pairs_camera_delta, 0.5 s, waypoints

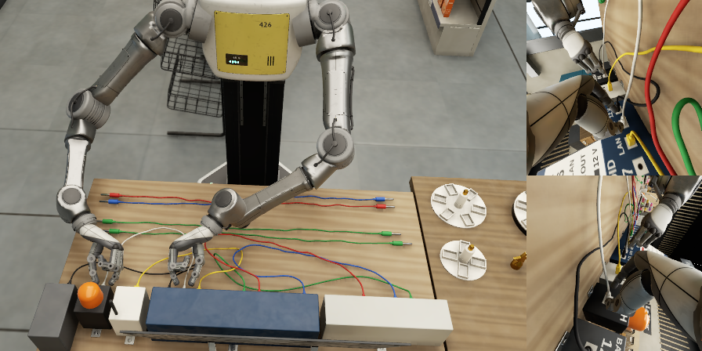R -423 278 1315, -4 97 -23, 100 4 -1, 12, tips 15 30 134, 16 70 135, 7 47 80, -11 44 71. L -210 278 1311, -4 97 -23, 100 4 0, 11, tips 15 -31 134, 17 -70 135, 7 -47 80, -11 -43 71. Base. Camera 1246, 3 -65 -76

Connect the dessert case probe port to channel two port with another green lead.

R: position x=+1 y=-37 z=-6 rotation rx=+0.0 ry=+1.3 rz=+1.6 grip=-1 thumb thumb_x=+0 thumb_y=+0 thumb_z=+0 index index_x=+0 index_y=+0 index_z=+0 middle middle_x=+0 middle_y=+0 middle_z=-1 ring ring_x=+0 ring_y=+0 ring_z=+0 | L: position x=+70 y=-56 z=+9 rotation rx=+1.2 ry=-8.8 rz=-9.6 grip=+1 thumb thumb_x=+0 thumb_y=+0 thumb_z=+0 index index_x=+0 index_y=+0 index_z=+0 middle middle_x=+0 middle_y=+0 middle_z=+0 ring ring_x=+0 ring_y=-1 ring_z=-1
